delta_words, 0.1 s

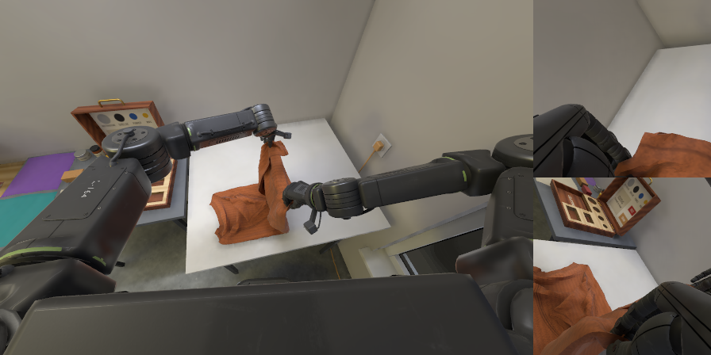R 75 495 228, 0 100 0, -69 0 72, 1, tips 13 37 105, 18 50 106, 3 51 105, -11 45 102, -23 46 92. L 17 495 492, -1 100 0, -21 0 -98, 1, tips 12 -26 105, 17 -41 105, 2 -39 106, -11 -38 102, -24 -40 92. Base. Head -3 56. Camera 1569, 0 83 55, 100 0 0

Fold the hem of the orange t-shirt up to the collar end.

R right 1 down 15 tipaway 0 close 1t501515494i499489496m500498499l500500500 L right 1 down 15 tipaway 0 close 1t502482494i500509496m502505497r500499500l500500500 B500500500
